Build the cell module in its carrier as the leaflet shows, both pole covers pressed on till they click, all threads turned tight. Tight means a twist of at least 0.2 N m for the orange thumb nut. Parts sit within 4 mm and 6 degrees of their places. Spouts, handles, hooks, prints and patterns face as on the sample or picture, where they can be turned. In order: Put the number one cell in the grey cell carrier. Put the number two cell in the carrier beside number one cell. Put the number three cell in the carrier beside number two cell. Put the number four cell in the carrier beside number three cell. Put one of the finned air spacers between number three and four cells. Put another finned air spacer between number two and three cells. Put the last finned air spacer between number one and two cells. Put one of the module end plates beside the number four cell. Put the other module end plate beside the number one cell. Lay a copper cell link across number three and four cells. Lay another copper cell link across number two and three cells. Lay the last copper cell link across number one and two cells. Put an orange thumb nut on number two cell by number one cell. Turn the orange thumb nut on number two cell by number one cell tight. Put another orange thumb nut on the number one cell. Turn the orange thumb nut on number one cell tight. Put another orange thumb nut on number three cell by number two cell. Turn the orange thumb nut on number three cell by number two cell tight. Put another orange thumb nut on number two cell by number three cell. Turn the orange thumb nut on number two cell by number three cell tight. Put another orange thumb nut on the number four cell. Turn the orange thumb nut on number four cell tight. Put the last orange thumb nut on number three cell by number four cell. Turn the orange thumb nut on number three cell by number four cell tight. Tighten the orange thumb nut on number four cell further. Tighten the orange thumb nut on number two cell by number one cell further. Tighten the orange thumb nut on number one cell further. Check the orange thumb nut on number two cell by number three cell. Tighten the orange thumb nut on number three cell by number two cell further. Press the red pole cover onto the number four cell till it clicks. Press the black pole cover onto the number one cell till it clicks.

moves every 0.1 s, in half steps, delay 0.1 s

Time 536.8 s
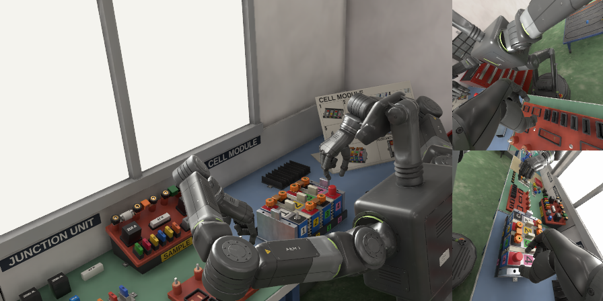C524 R571673577500600500408500461017t514524624i515570625m506543574r490540566l479539560e655650627 L494677501500600500401500511020t515478624i515429626m507457574r490460566l478461559e489644436

R524502519500460500500
R526504518500460500500e514516499
R528506520500460500500
R526506518500460500500
